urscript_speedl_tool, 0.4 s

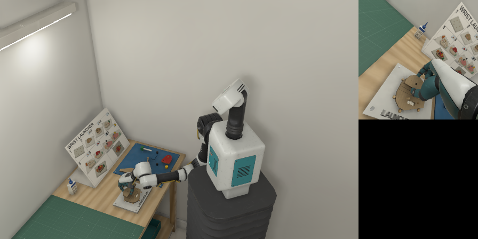R -278 1397 1229, -1 100 1, -92 -2 38, 22, tips 15 21 125, 15 70 125, 7 45 62, -10 43 56, -22 42 51. Base. Camera 1450, 0 59 80, 100 -1 0

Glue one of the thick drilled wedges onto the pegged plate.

speedl(in_tool([-0.001, -0.001, 0.011, 0.00, 0.00, 0.00]), a=5)
rq_move(237)
set_thumb([0.000, 0.000, 0.000])
set_index([0.000, 0.000, 0.000])
set_middle([0.000, 0.000, 0.000])
set_ring([0.000, 0.000, 0.000])
set_little([0.000, 0.000, 0.000])
set_base([0.000, 0.000, 0.000])
